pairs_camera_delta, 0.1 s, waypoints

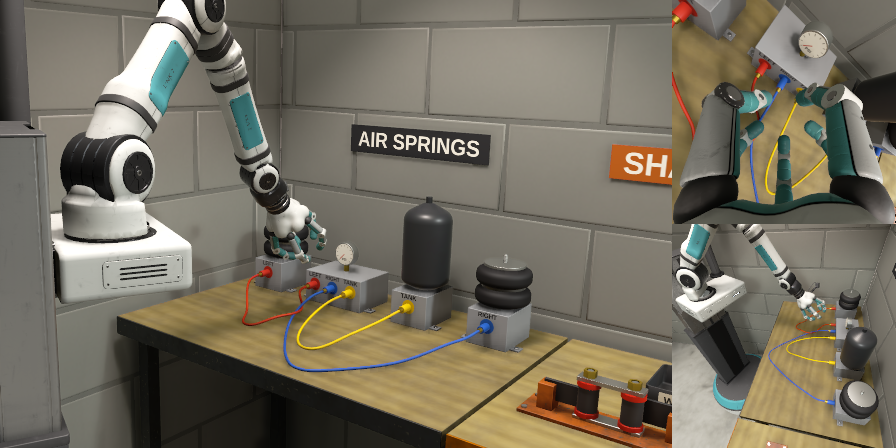R -75 54 1751, 37 65 67, 61 37 -70, 56, tips 0 -36 146, 34 -11 147, 21 29 146, -21 29 146, -34 -11 147. Base. Camera 591, 3 -98 -20

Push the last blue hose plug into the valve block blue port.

done
